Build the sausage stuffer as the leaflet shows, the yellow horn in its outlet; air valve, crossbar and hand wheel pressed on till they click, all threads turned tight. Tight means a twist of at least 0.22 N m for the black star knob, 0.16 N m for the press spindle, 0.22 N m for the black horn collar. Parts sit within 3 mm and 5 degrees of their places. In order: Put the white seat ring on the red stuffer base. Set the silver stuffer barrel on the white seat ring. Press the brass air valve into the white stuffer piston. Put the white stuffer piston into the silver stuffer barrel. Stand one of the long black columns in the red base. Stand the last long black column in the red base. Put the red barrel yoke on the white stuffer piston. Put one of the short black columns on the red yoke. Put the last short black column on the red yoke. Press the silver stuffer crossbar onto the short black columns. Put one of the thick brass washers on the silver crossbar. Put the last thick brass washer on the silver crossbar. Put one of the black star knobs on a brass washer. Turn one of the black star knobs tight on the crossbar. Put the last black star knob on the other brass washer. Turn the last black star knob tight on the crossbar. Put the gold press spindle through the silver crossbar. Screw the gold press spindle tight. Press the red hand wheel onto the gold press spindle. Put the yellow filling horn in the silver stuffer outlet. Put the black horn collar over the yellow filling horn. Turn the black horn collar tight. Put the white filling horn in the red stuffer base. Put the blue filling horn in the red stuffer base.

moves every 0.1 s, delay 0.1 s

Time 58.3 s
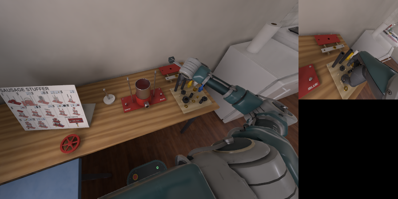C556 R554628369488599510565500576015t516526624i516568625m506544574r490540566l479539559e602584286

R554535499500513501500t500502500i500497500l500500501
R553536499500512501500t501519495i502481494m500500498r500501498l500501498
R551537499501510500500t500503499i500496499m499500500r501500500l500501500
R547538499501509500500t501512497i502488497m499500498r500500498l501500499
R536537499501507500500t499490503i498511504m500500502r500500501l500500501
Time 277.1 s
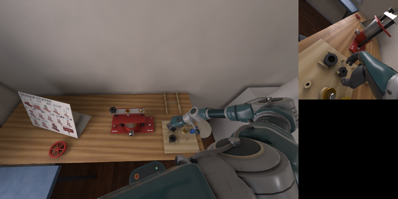C556 R542696317499600500400499496050t515514624i524579625m506579625r490540566l479539559e601581289

hold
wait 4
R498508498499500500500
R497517498
R497517498
R499512498t500503500i499497500m500497500
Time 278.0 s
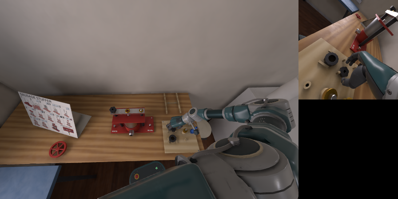C556 R541701317499600499400499496050t515514624i524579625m506579625r490540566l479539559e599586290

R499506498t500506500i499495500m500495500
Rm500495500
Rt500504500i500496500m500495500
Rt500504500i500496500m500495500
Ri500496500m500495500
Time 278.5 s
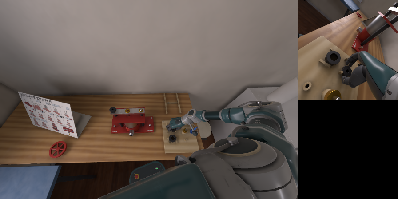C556 R541703317499600499400499496039t515520624i523573625m506573625r490540566l479539559e598587290

Rt500504500i500496500m500495500
Rt500504500i500496500m500495500
Rt500499500i500496500m500500499
Ri500496500m500500499
Rt500502499i500501500m500498499
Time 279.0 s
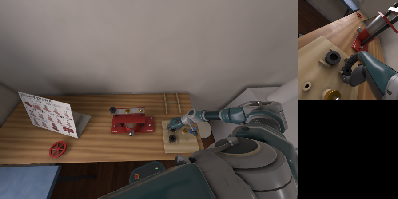C556 R541703317499600499400499496032t515522625i523568625m506569626r490540566l479539559e598587290

R500500499500499499500t501515497i500497499m500492498r500500498l500500499
Rt502524494i499493498m499489497r500500497l501500497
R499499499500500500500i499491498m499489497
Ri499491498m499488496r500500497
Ri499490498r500500497l501501497
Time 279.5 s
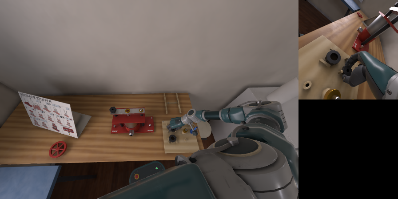C556 R542703317500600499400500496029t516524624i524568625m506569625r490540564l479539557e598587290

R499497499t501521494i499490497m500487495
R499487499t501522494r500500497
R499475500500499500500t501523493r500501497l500500498
R495465500500492500500t502524493l500500498
R488457500500484500500i498490497m500487495r500501497e505474509
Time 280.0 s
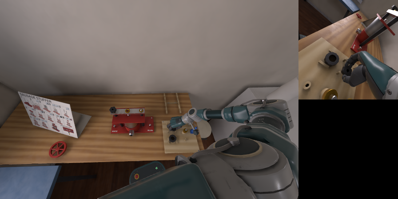C556 R541698317499600499400499495028t515524624i524566625m506568625r490540560l479540554e600583290

R481449502500476500500t502526492i498489497m500486495l500501499
R478443502499470500500t503529490i498488496m500485494r500501498
R475441502499467500500l500501499
R471442503499467500500r499501499l500501499
R466444503499467500500m499484494r499501499
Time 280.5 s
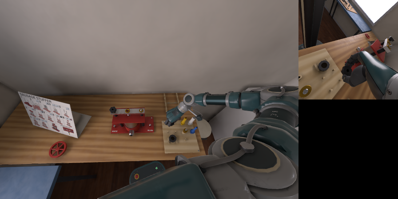C556 R532670318499600500413499451028t515524624i524566625m507568625r490542557l479541552e602571294

R461446504499466500500e476496530
R457448505500466500500
R454449506500467500500
R452454506499467500500
R452460506499467499500
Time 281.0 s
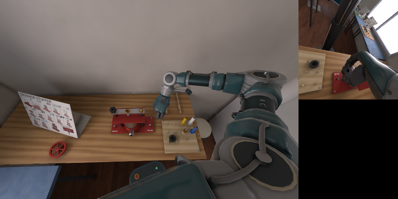C556 R510639321498600500464500407028t515525624i524566625m506568625r490542556l478541551e582569314

R452470507500467500500e439496535
R454482508500468500500e438495529
R461496508500473500500e444500520
R469507507500479500500e454504512
R483514503500488500500
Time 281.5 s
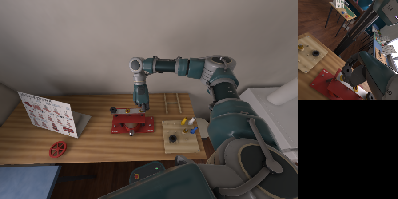C556 R489629326498600499516499401028t515525624i524566625m506568625r490542556l478541551e558568327

R494515500501495500500
R500510499501499500500
hold
hold
hold
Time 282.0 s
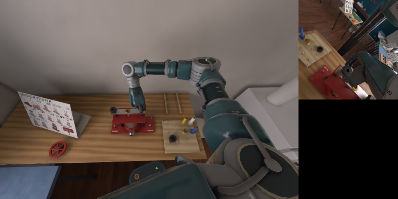C556 R484634327499600499527499404028t515525624i524566625m506568625r490542556l478541551e550571328

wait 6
R499500498
hold
R500500498
hold
hold
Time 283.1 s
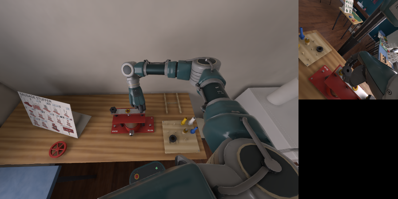C556 R485635327499600499527500404028t515525624i524566625m506568625r490542556l478541551e550571328

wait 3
R499500498499500500500
R500501498498500502500
R500502499498500502500
R501503499498500502500
R500504499t503528491m499483493r500501500
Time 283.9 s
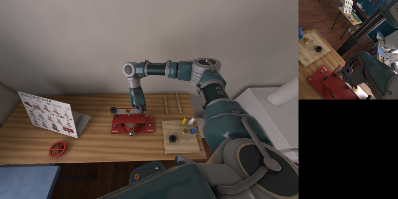C556 R485636327496600496527497404028t515525624i524566625m506568625r490542556l478541551e551572328

R500504499
R499504499
R499504498
R499504498
R499504498
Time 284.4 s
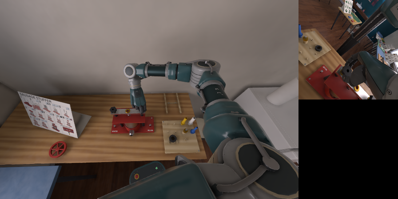C556 R485638327496600496527497404028t516524624i523566625m506568625r490543556l478541551e551573327

R499503498
R499499498
hold
hold
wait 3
R499500498499514500500
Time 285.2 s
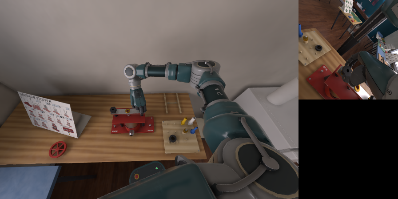C556 R485638327496600496527497404028t516524624i524566625m506568625r490543556l478541551e551573327

R499501498500531500500t501524493i499490498m500486494
R499502497500545500500t500521494i499492498m500487495
R499502497500553500500t500518495i499493498m500488495e544502485
R499502497500557500500t500517496m499489496
R499502498500558500500t501516497i499495499
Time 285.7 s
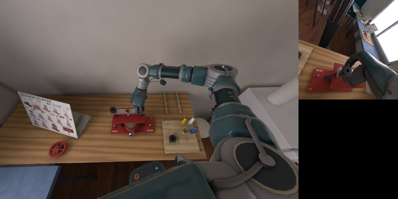C556 R484638326495600499458497409028t515524624i524566625m507568625r490543556l478541551e564575323

R499502499500554500500m499490496e542494478
R499503499500550500500t501515497i499496499
R499503499500545500500
R499503500501540501500
R499503500501537500500t502514497
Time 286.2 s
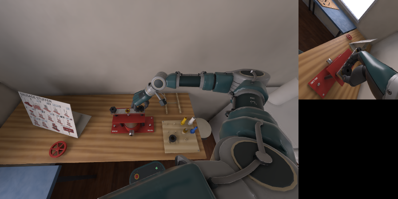C556 R484638327497600502402497480029t515524624i524567625m506568625r490543556l478541551e584572314

R499503500500536500500
R499503500500536500500
R499503499501537500500
R499503499501538499500
R499502500501544499500
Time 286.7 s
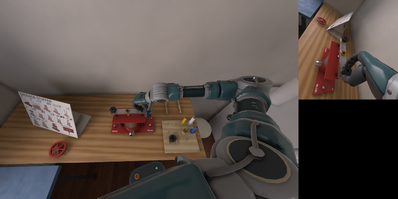C556 R483638326499600502411498545029t515523624i524566625m506568625r490543556l478541551e587576309

R499502500501550499500
R499502500502555499500
R499501499502557499500
R499501499501551499500t501514497m500491497e452534505
R499501498501541499500t501512497i499497499m500492497
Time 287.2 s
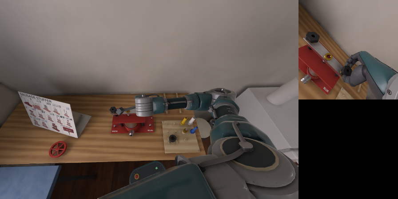C556 R483638327502600500493500600029t514524624i524566625m506568625r490543556l478541551e567597311

R500501498501526499500t501505499i500499500m500496499
Rt501499500i500501500m500499500
Rt501498500m499500500
R500501498500501499500t501498500i500502500m500501500
Rt501497500i500502500m500502499
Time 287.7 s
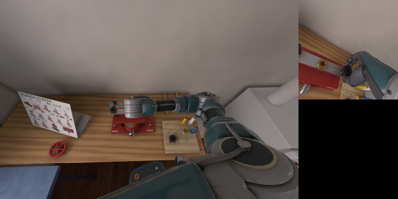C556 R484639327502600500516500599032t515522624i524568625m506570625r490543556l478541551e560602311

R499500498t500496500i500505500m500504499
Rt500495500i500507500m500507500r500500503l501498503
Rr500498506l500498505
Ri500504500r500499504l500499504
R500499499500495500500m500501500r500498506l500499502
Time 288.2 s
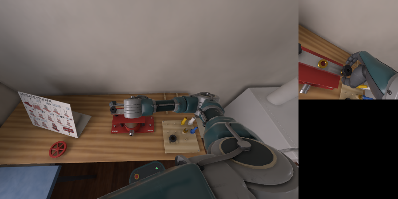C556 R484639327503600500516500599045t515517624i524576625m506578625r490542561l478539555e560602311

R500500499500482500500l501500502
R500500499500468500500e534478500
R500500498500455500500r500500502
R501500498500447501500l500500502
R501500498500444501500e548459491
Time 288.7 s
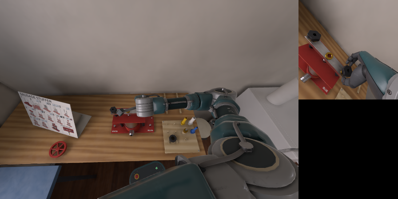C556 R484639327503600502463500593046t515516624i524577625m506578625r490541565l479539557e572594311

R500499498499446501500l500500502
R499499499499451501500e524461500
R499499499499455502500e511457508
R500498500500460502500e502455513
R501497500500466502500e494460514
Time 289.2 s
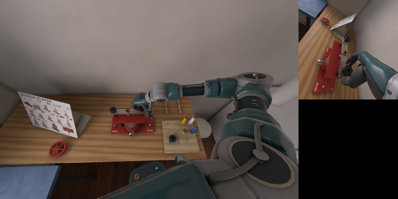C556 R483639326499600503403499526046t515516624i524577625m506578625r490541566l478539559e587573310

R501498500500469501500e490469513
R500498500500470500500
R499499500499468500500
R499499498499465501500
R499499498499463501500
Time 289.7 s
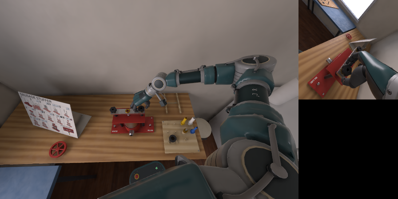C556 R484639326496600501408497461046t515516624i524577625m506578625r490541566l478539559e580562317

R500499498500456500500e474509514
R499499499500449500500
R498498500500445500500e456506519
R499499499500444500500e452502518
R499498500500444500500
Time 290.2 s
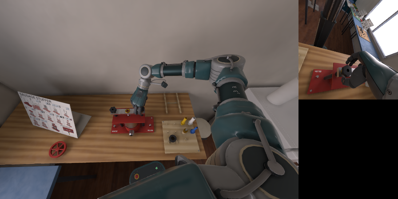C556 R484639326494600497477496403046t515516624i524577625m506578625r490541566l478539559e561566326

R500499500500444499500e453496512
R500499500501444499500
R499499501501445499500t500502500i500499500m500498500e460493506
R499499501501453499500t500505500i500496500m500496500
R499499500502463499500m500496500
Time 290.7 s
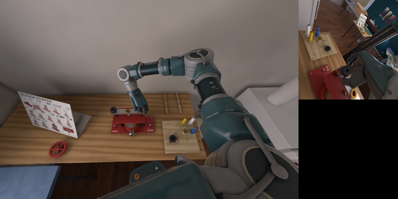C556 R485639327496600493563497423045t515517624i524576625m506577625r490541566l478539559e543564330

R500500500502478499500t500504500i500496500m500496500
Rt500504500i500496500m500496500
Rm500496500
R499500499500502500500t500504500i500496500m500501500
R499500498500512500500t500499500i500497500m500501500e504500500
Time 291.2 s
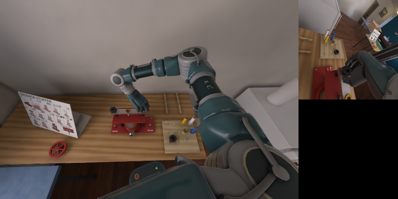C556 R485639327498600494581498441034t515523624i524570625m506572625r490541566l478539559e537563331

R500500498500526500500t501500500i500501500m500499500
R501500498500540500500t501505499i499499500m500496499
R501501497500550500500t501511498i499497499m500494499r500500497l501500497e532506496
R501500497500555500500t500509498m500496499
R500500497500556500500t501508498i500496499m500496499r500500497
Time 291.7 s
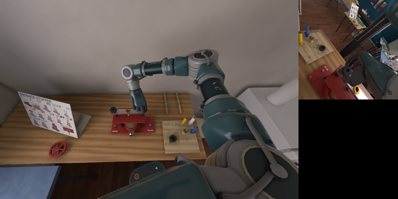C556 R485639327496600496518497402030t515525624i524569625m506571625r490541564l479539557e551565329

R499501497500556500500t501509498m500495498r500500497l501501498e547502487
R499501497500555500500t502511498i499496500l501501498
R499501497501555500500t502512497i499495499m500494498r500500497l500500498e546496482
R498501497501555501500m500494499r500500497l500500498
R498501498501548501500t502513497i499494499m500493499l500500498e534491483
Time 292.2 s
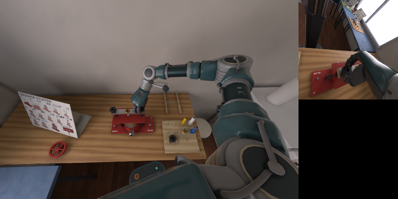C556 R484639326496600500432497427029t515525624i524569625m506570624r490540560l479540554e570565323

R499501499501541500500r500501497l500501498e524485488
R498501499501537500500
R498501500501532500500e512487494
R499501500501528500500r500501499l500501499e507487497
R499501499501526500500
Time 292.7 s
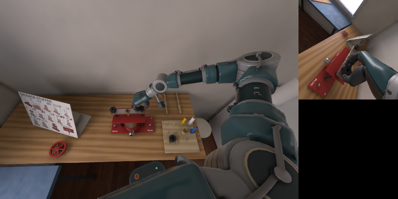C556 R484639327497600502401497490029t516525624i524569625m507569625r490541557l478541552e582558317

R499501499501526500500
R499502499501528500500t500513497r499501499
R498502499501533499500
R498501500501536499500
R498501501501541499500
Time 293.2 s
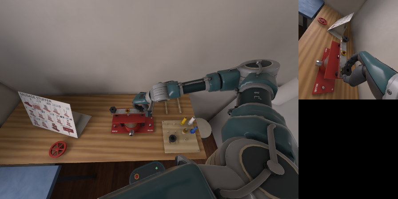C556 R483638326499600502413498549029t516525624i523568625m507569625r490543556l478542551e584566314

R498501501501549499500e477528508
R498501501502555499500
R498500501502556499500e454532515
R498500500502551499500
R499500500501542499500
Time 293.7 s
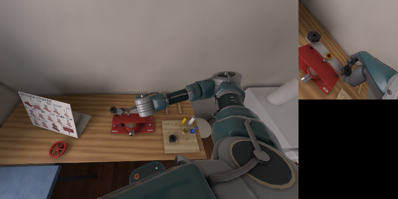C556 R483639327501600501481500598029t515524624i523567625m506569625r490543556l478542551e571579319

R499500499501528499500t501507499i500498500m500498500e473515503
R499500499501513498500t501500500i500501500m500499500
Rt501499500i500501500m500501500
Rt501498500i500502500m500501500
Rt501498500i500503500m500502500
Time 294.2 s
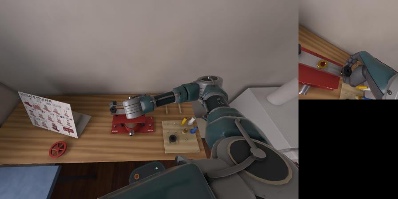C556 R484639327503600500516499599033t514522624i524569625m506570625r490543556l478542551e559586321

R500499498500500500500t501498500i500503500m500503500
Rt501494500i500507500m500506500r500499502l501498502
Rt500496500r500498506l501498503
R499500499i500505500m500504500l501498505
R499500499500498500500t500499500r500499503
R499500499500487500500r500500502
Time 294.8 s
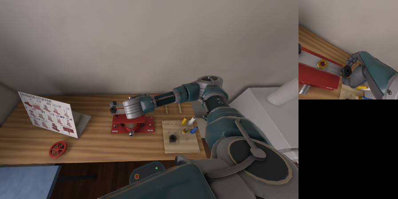C556 R484639327503600500516500599044t515517624i524576625m507576625r490541561l479540554e559586321

R500500499500473500500r500500502l500500502
R501500498500460500500e539475494
R501500498500451500500r500500502l500500502
R500500498499447500500r500500502l500500502
R500500498499447501500e539469485
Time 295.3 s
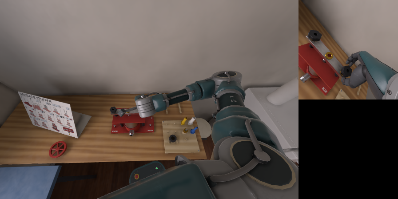C556 R484639327503600502452499588046t515517624i524577625m506577625r490541564l478539558e578574317

R500499498499451501500r500500502
R500499498500457501500
R499499498500462502500e506471501
R499498499499468502500
R500498500499474501500e491470509
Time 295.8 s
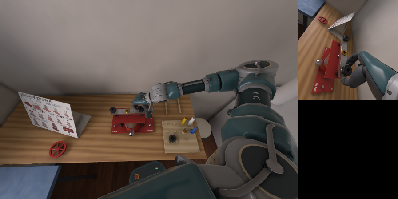C556 R484639326498600503403498524046t515517624i524577625m506577625r490540566l478539559e584559316

R500499499500476500500
R500499500500477500500
R499500499500475500500e496508502
R499500498500472500500e501527498
R500500497499470500500e498530499
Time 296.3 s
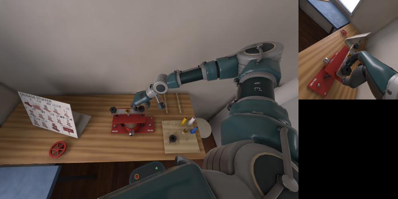C556 R484640327497600502402497478046t515517624i524577625m506577625r490540566l478539559e580558318

R500499497499466500500e491525503
R499499498500458500500
R499499499500450501500
R499499500500447501500
R499499499500446500500e454502518
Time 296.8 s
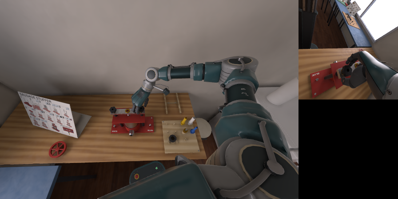C556 R484639326494600499445496417046t515517624i524577625m506577625r490540566l478539559e567567324

R500499499500446499500
R500499500501449499500t500504500i500496500m500496500
R499499500501457499500t500505500i500495500m500495500e462496509
R500499501501468499500m500495500
R500500500501483499500t500504500i500495500m500495500
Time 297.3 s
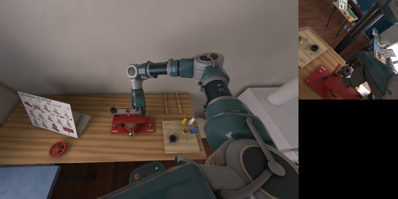C556 R485639326495600495525496403040t515519624i524574625m506574625r490540566l478539559e550566329

Rt500503500i500495500m500495500
Rt500503500m500495500
R500500499501504499500t500499500i500495500m500500499
R500500499501516499500t500504499i500499499m500498499r500500499
R500500499500530500500t501510498i500497499m500495498r500500497l501500498e522503496
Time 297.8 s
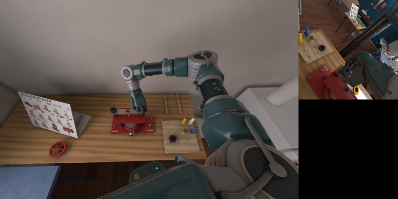C556 R485639327496600495535497406033t515521624i524568626m506570625r490540566l478539559e549566330

R500500498500542501500t502514497i499496498m500493498
R500501497501550500500i499494499r500500497l501501497e542500489
R500501497500554500500m499493498r500500497
R499501497500554500500l501500498
R499501498500554500500t503512498r500500497l500500498e543494481
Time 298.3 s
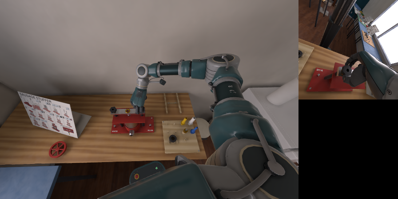C556 R485639326495600498461496408030t514524624i524568625m506569625r490540563l479540556e565566325

R499501498500551500500l500500498
R499501498501543500500e526486487
R499502499501536500500r500501497l500501498
R499502499501532500500
R500501499501530500500e508491495
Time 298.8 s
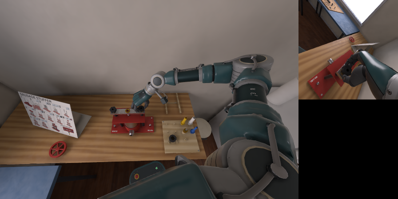C556 R484639327497600502405497470030t516524624i524569625m506569625r490540559l479540554e581561318

R499501499501528500500t501512497i499493498r500501498l500501498e505493497
R499502498500526500500
R499502498500526500500
R499502498501530500500
R499502499501536499500t501513497i499494499r500501499
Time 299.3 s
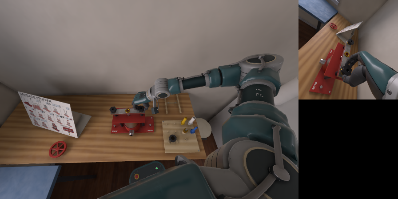C556 R484639326498600502403498526030t515524624i524568625m506568625r490542556l478542551e585563314

R498501499501541499500
R498501500501546500500e482527505
R498501500501551500500
R497500500502554499500
R497500500502553499500e452531513
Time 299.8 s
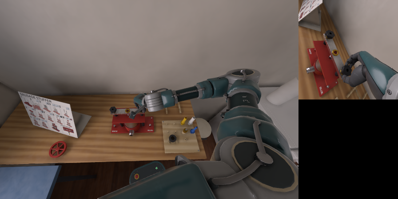C556 R483639327501600501455499589030t515523624i524568625m506568625r490543556l478542551e573579318

R498500499501545499500
R498499499501535499500t502510498i499497499m501497499
R499500499501520499500t501504500i500499500m500499500
R499500498500507499500t501500500i500501500m500501500
R499499498500502499500t501499500i500502500
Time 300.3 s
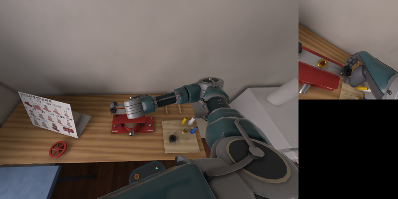C556 R484640327503600500515500599031t513522624i523568625m506569625r490543556l478542551e560588320

Rt501498500i500502500m500502500
Rt501498500i500503500m500502500
Rt501494500i500507500m500506500r500499502l500499501
R499500499t501495500m500506500r500497503
Rt501497500i500505500r500498506l501498505
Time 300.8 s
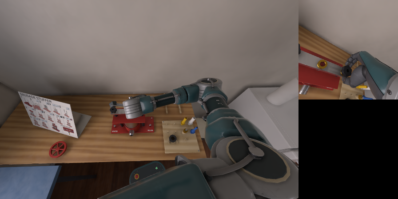C556 R484639327503600500517500599038t514519624i524572625m506572625r490542556l478542551e559588320

Rr500499504l501499504
R499500498500491500500r500500503l501499506
R500500498500477500500r500501504e522484500
R501500499500463500500m501501500l500499504
R501500499500452501500l500500502
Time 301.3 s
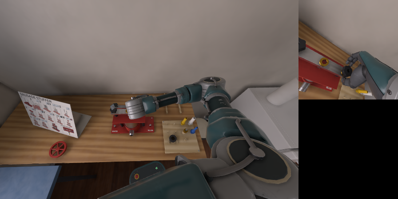C556 R484639327503600500501500600046t515516624i524577625m506577625r490540562l479539557e563585320

R501500498499445501500r500500502l500500501e550467485
R501500497499443500500
R500499498500448501500r500499501e529467489
R499499499500456502500
R499499499499462501500
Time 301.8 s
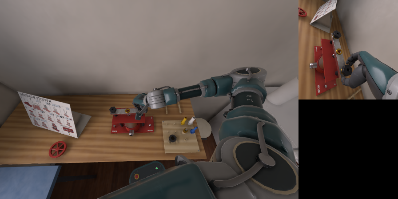C556 R484640326501600503418499558046t515516624i524577625m507578625r490541566l479539559e583569314

R500499499499466501500e498470506
R500498499500471501500
R500498500500475501500
R500499499500476500500
R499499499500475500500e495504503
